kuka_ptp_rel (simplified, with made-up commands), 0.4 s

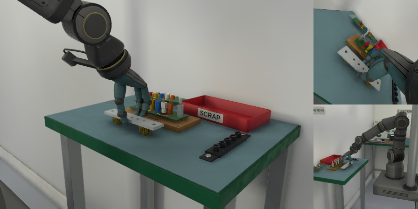R joints 48 -23 57 138 33 21 -14, 408 82 26, 0 0 -100, 100 0 0, 25, tips 13 20 105, 20 58 105, 5 58 105. Torso joints 386. Base. Camera 39 -319 206, 72 64 -27, 67 -74 0

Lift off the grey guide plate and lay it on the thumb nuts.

PTP_REL {A1 0.28, A2 0.14, A3 0.38, A4 -0.09, A5 -0.12, A6 -0.13, A7 0.18}
GRIP(27.8)
SET_thumb({thumb_x -1.0, thumb_y -14.5, thumb_z 3.2})
SET_index({index_x 0.7, index_y 7.2, index_z 1.6})
SET_middle({middle_x 0.0, middle_y 8.1, middle_z 1.9})
